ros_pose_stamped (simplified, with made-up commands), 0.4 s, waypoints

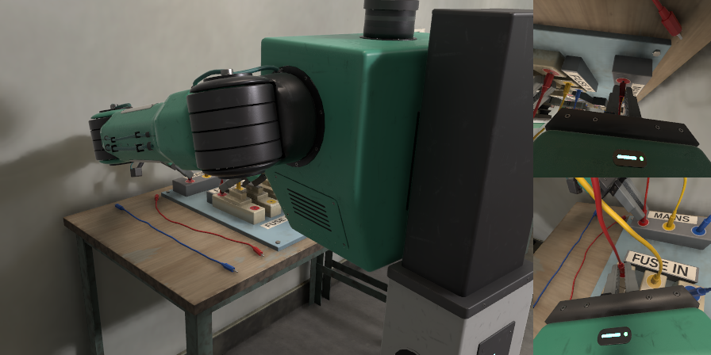R 642 -90 63, 63 48 -61, 60 -80 0, 11. L 789 -52 64, 4 -70 -72, 100 5 0, 11. Base. Camera -450 589 558, 75 -56 -34, -59 -80 2
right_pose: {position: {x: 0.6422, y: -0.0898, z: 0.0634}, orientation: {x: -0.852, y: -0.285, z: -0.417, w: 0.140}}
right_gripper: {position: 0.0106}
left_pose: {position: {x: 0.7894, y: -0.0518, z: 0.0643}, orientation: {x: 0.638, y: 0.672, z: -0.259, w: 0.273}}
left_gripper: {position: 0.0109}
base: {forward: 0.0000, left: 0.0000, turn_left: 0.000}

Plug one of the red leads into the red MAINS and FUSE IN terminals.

right_pose: {position: {x: 0.6422, y: -0.0898, z: 0.0434}, orientation: {x: -0.858, y: -0.285, z: -0.405, w: 0.134}}
right_gripper: {position: 0.0001}
left_pose: {position: {x: 0.7882, y: -0.0534, z: 0.0423}, orientation: {x: 0.643, y: 0.674, z: -0.250, w: 0.264}}
left_gripper: {position: 0.0000}
base: {forward: 0.0003, left: -0.0002, turn_left: 0.000}
